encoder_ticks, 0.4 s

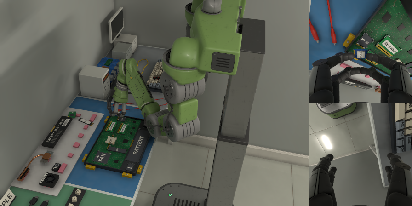R joints 82 -15 78 49 122 145 56, 139 -613 81, 0 0 -100, 96 -27 0, 126, tips 18 -74 147, 18 74 147, -18 74 147, -18 -74 147. L joints -47 -4 46 74 38 -146 44, 431 -59 52, 26 20 -95, -60 80 0, 23, tips 18 19 131, 18 -20 131, -18 -6 129, -18 6 130. Torso joints 678. Base. Camera -48 1121 1109, 18 -77 -62, -97 -25 2
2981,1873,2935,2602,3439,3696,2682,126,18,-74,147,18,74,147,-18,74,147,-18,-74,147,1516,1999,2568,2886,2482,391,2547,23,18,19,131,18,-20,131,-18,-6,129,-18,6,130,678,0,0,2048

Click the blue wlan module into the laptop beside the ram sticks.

2981,1873,2935,2602,3439,3696,2682,126,18,-74,147,18,74,147,-18,74,147,-18,-74,147,1508,1981,2746,2642,2585,288,3021,9,18,12,128,18,-10,126,-18,0,126,-18,-1,126,678,0,0,2048
